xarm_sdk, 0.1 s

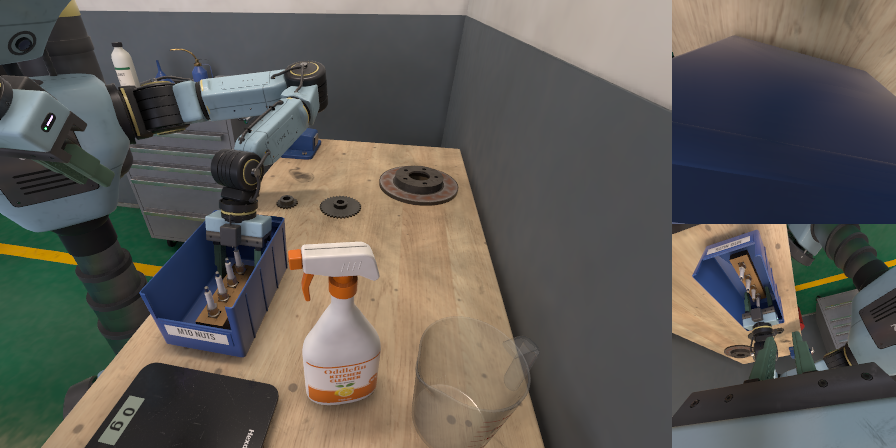R 392 90 306, -41 41 -82, -72 -70 0, 24. L 359 247 29, 20 -22 -96, 71 71 -1, 66. Camera 866 133 489, -68 46 -57, 56 83 0
right.set_servo_cartesian([392.5, 89.9, 306.0, 179.7, 35.3, -45.9])
right.set_gripper_position(183)
left.set_servo_cartesian([358.8, 247.0, 28.9, -179.3, 17.2, 135.3])
left.set_gripper_position(514)

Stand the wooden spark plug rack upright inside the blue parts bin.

left.set_servo_cartesian([358.8, 247.0, 37.9, -179.3, 17.2, 135.3])
